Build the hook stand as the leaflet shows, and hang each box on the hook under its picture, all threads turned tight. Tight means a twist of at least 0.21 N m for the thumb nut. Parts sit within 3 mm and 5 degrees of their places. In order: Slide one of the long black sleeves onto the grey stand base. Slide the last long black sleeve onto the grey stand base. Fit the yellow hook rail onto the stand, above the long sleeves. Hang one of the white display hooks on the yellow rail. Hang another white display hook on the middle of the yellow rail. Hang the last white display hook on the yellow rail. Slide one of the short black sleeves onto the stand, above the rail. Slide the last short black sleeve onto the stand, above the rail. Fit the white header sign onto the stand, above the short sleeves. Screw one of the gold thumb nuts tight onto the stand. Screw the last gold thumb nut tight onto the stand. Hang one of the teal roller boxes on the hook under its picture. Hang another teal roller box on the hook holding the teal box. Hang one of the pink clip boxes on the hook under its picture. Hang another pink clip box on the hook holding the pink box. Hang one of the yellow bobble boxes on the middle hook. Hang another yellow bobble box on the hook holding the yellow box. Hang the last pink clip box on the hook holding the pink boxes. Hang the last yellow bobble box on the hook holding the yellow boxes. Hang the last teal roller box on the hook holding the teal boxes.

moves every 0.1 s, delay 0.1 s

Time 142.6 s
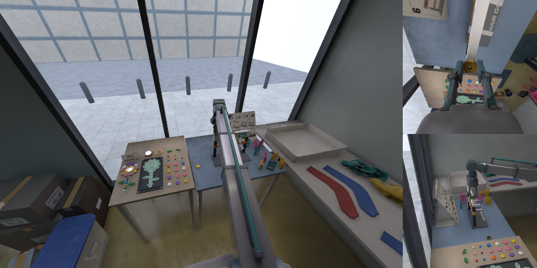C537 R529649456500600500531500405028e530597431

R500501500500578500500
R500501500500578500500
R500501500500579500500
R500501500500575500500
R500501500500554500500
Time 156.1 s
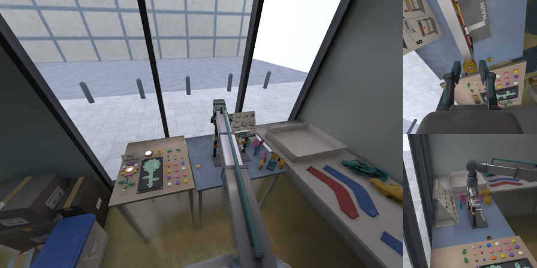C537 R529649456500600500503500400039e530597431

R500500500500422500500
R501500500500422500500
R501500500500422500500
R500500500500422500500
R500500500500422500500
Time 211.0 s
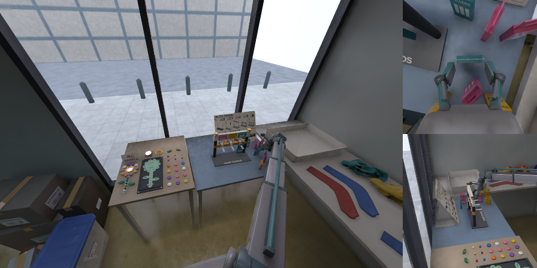C537 R625700461477588541588500548064e626646415

R498510505
hold
R500501500500500500486
hold
hold
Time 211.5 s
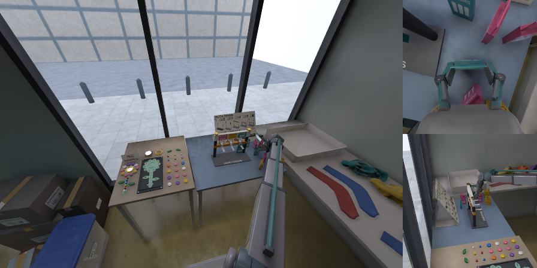C537 R625704463478588541588500548064e625651418

R500500500
hold
hold
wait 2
R498487498500501500500
R493474494500503500500
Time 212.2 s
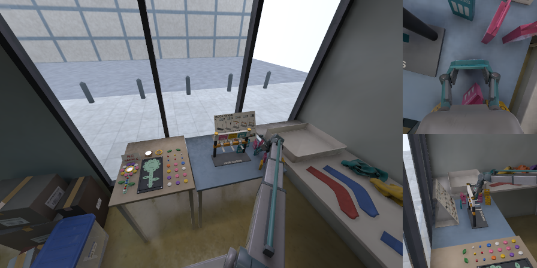C537 R625704463478588541588500548051e625651417

R478464480500510500500
R460464466500517500500
R443471456500520500500
R434478456500519500500
R430490466500513500500
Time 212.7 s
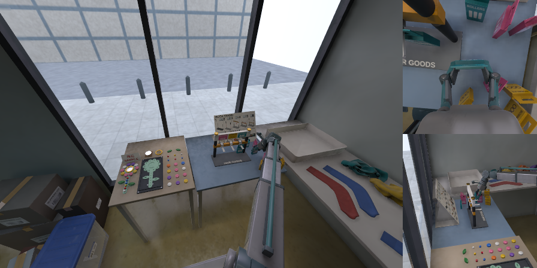C537 R611691452485588545595500531051e612640406

R432500478500508500500
R445505489500504500500
R461506495
R478505499500501500500
hold
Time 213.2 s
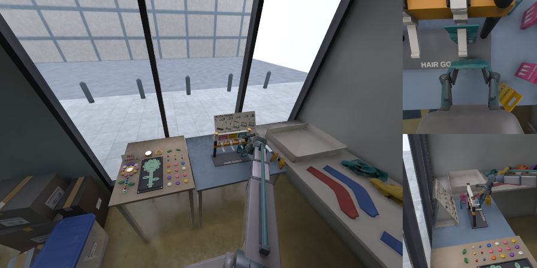C537 R588691444490588546598500521051e586639395

hold
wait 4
R500503502
R499506504500500501500
R498506508
R497503512
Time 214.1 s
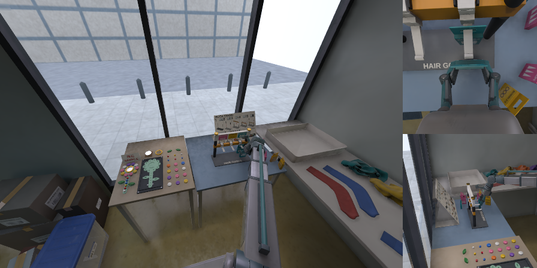C537 R586692445490588546598500521051e584640395

R496501516
R496501518
R496502519
R496502517
R497502512
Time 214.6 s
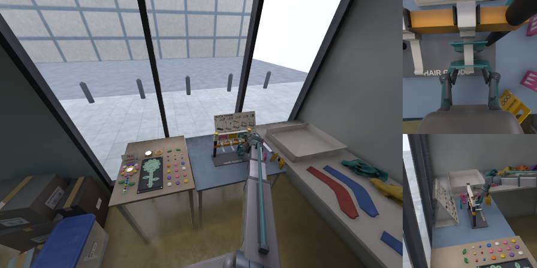C537 R585693451490588546598501521051e583641401

hold
R500500502
hold
hold
R500500500500500500510
hold
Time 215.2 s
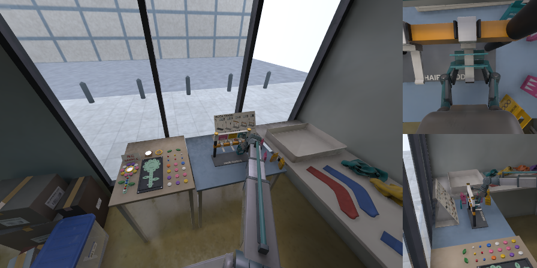C537 R584694454490588546598501521051e583641404

hold
hold
hold
hold
R501495496
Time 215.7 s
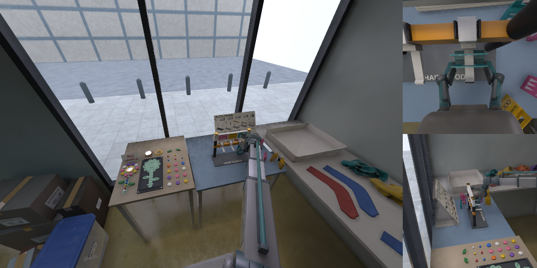C537 R584694454490588546598501521061e583642404

R503487488
R511475479500497500503
R523465471499491499500
R540466472498483499500
R558474480497473499500
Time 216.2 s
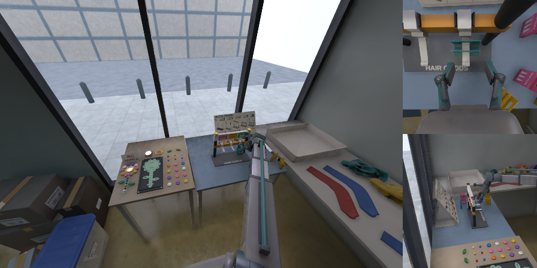C537 R589686447488589545596500526064e586636399

R570487490497465499500
R577497498499461500500
R579506501500459501500
R580512502502457501500
R576515502502458501500
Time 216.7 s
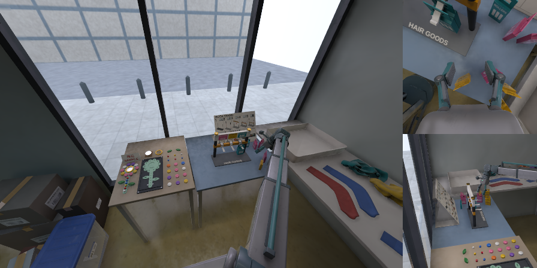C537 R618682444469590532572501569064e619630403

R569516501502461502500
R555513500501468502500
R540511500501476501500
R525507500500485500500
hold
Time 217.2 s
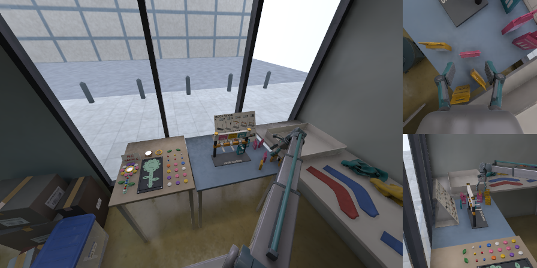C537 R642687444455588515532500595064e651636415

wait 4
R500500500
hold
hold
R494511501
R488523503
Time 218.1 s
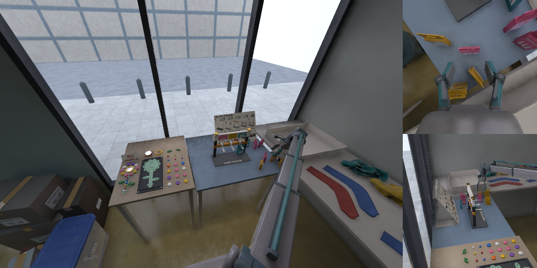C537 R644688444455588513528500596064e654637417

R483532505
R482534505
R483532505
R485528504
R490519503
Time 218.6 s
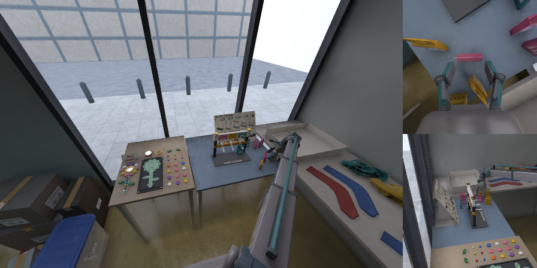C537 R638699446455588513528500596064e649647418

hold
hold
R500500500500500500486
hold
hold
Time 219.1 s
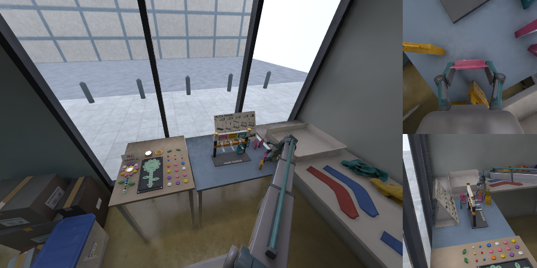C537 R635704447455588513528500596064e647651419

hold
hold
hold
R499487500
R497472500500502500500
R485454499500511498500
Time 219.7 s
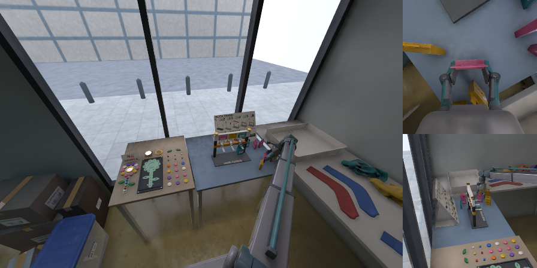C537 R636703447455588513528500596051e647650419

R471444496499522497500
R453448491497533495500
R439460485496539494500
R429476480495541494500
R423488477495539494500
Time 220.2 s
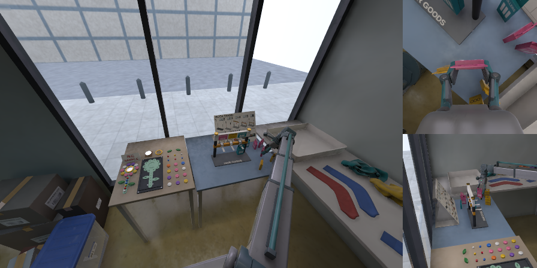C537 R623684444465591523557500582051e629632410

R420498479496535496500
R418505484498530499500
R417510489501525501500
R416513493503521502500
R416515496505518503500
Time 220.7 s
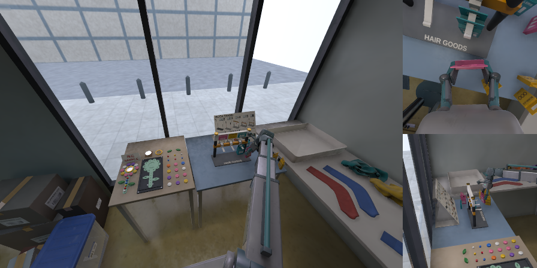C537 R590683437484594531589500547051e590629396

R417516498507515503500
R422516500507513503500
R430515500507511502500
R445511501506508502500
R462508500504506502500
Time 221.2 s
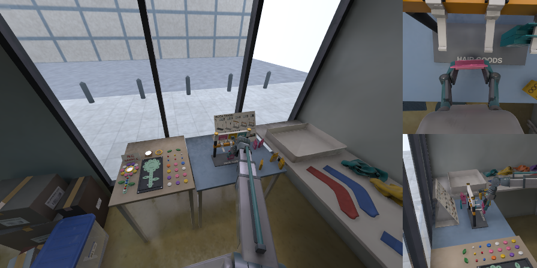C537 R557689436489590542597500526051e559637387

R479504500
hold
hold
hold
hold
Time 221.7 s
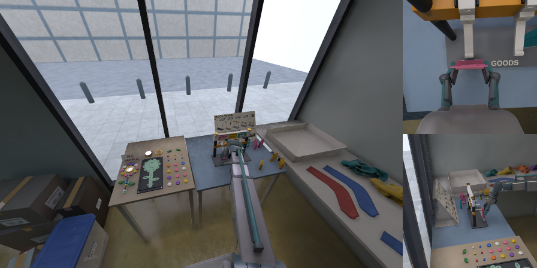C537 R547691436490588546598500521051e550639385

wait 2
R500504503
R499508506
R499508510
R498505512
R497502516
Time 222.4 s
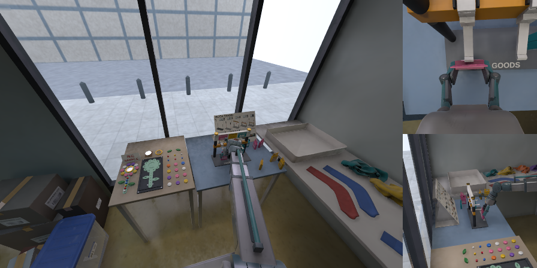C537 R547693438490588546598501521051e550640387

R496501519
R495501522
R495501523500501500500
R495501521
R496501518
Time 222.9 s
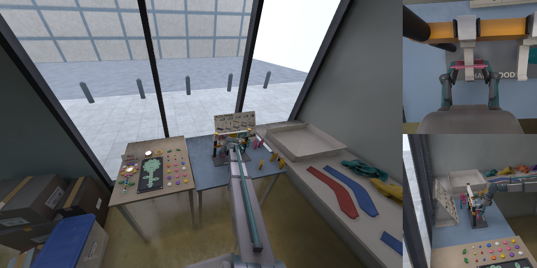C537 R545694446490588546598501520051e549641394

R498500512
R499500506
hold
hold
R500500500500500500510
hold
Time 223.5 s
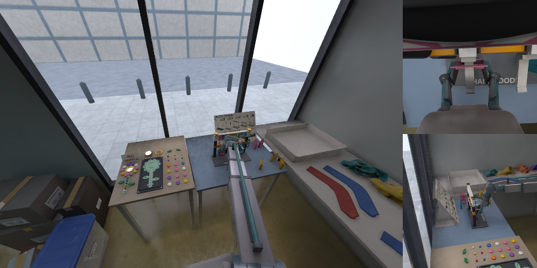C537 R544694450490588546598501520051e548641399

hold
hold
R500498498
R502490491
R506479482500499500503
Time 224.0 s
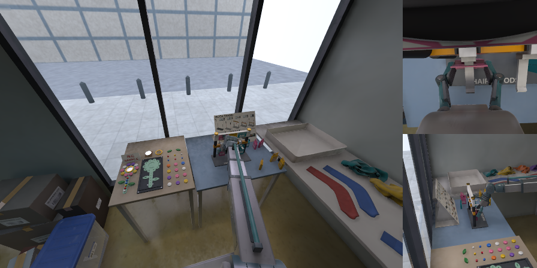C537 R544693450490588546598501520061e548641399

R517464473502497500500
R531454470503494501500
R550457481506490501500
R566466496508486502500
R577477513509483503500
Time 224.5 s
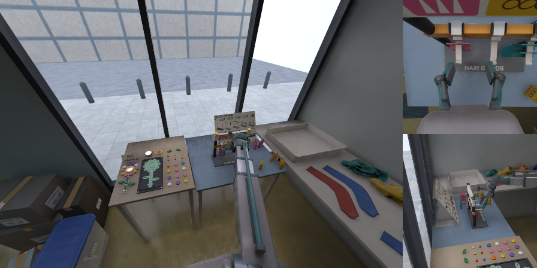C537 R556679441486586549596500527064e557630389

R581485523508480503500
R581491529506478503500
R580496533504475502500
R578503538501471500500
R575509543499468498500
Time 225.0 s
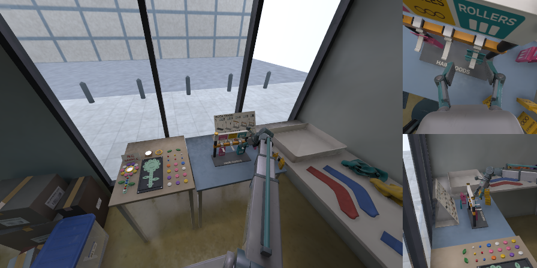C537 R588674451467581549583501555064e593628398

R571515547497465495500
R568519549495462494500
R566522551496459493500
R564523552497458493500
R560523550498459494500
